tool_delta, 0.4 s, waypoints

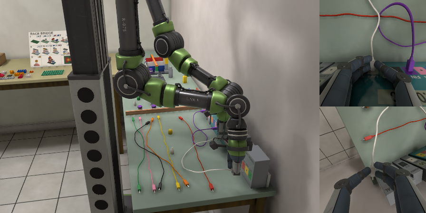R 244 618 770, 8 96 27, 9 -27 96, 7, tips 0 -12 145, 12 12 146, -12 11 146. L 257 670 1058, -3 100 -5, -4 5 100, 4, tips 0 11 144, 12 -10 147, -12 -11 147. Base. Camera 1508, -1 44 90, 100 2 0

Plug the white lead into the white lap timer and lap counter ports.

R501506502500500500493t500507498i500494498m500494498 L502500498500501499496t500491496i500508496m500509497 B500500500
